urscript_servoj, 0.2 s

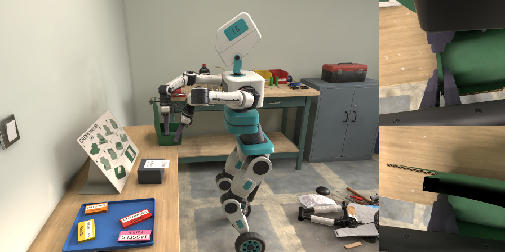R joints 97 -4 -98 60 -76 79 -118, 505 98 85, 0 15 -99, 1 -99 -15, 0. L joints 104 30 -113 122 65 -72 100, 454 99 40, 43 1 -90, 3 -100 0, 8. Torso joints 334. Base. Camera 399 1593 698, -2 -93 -36, -100 3 -3
servoj([1.6943, -0.0686, -1.7029, 1.0551, -1.3249, 1.3747, -2.0510]) # right
rq_move(255) # right
servoj([1.8070, 0.5174, -1.9779, 2.1253, 1.1356, -1.2594, 1.7405]) # left
rq_move(238) # left
set_torso([0.334])
set_base([0.000, 0.000, 0.0000])

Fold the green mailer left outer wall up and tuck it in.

servoj([1.6706, -0.0648, -1.7203, 1.0548, -1.3398, 1.3571, -2.0545]) # right
servoj([1.7958, 0.5248, -1.9819, 2.0981, 1.1368, -1.2353, 1.7045]) # left
rq_move(239) # left
set_torso([0.333])
set_base([0.000, 0.000, 0.0001])
